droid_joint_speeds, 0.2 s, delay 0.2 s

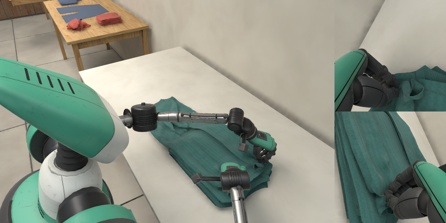R joints 86 59 -72 120 74 -55 6, 520 -101 61, 13 2 -99, 60 80 9, 0, tips 13 50 120, 17 59 126, 2 56 126, -13 50 121, -28 52 109. L joints 92 5 -68 56 55 -59 11, 711 -70 59, 12 3 -99, -80 59 -8, 0, tips 15 -39 125, 22 -52 126, 3 -53 126, -12 -47 122, -27 -49 109. Torso joints 151. Base. Camera 108 -495 793, 36 71 -60, 88 -47 -4

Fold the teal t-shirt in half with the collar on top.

[-0.02, -0.01, -0.01, -0.07, 0.09, -0.02, -0.08, 1.00, 0.000, 0.000, 0.000, 0.000, 0.000, 0.000, 0.000, 0.000, 0.000, 0.000, 0.000, 0.000, 0.000, 0.000, 0.000, -0.01, -0.08, 0.02, -0.15, 0.05, 0.01, -0.07, 1.00, 0.000, 0.000, 0.000, 0.000, 0.000, 0.000, 0.000, 0.000, 0.000, 0.000, 0.000, 0.000, 0.000, 0.000, 0.000, 0.000, 0.000, 0.000, 0.00]
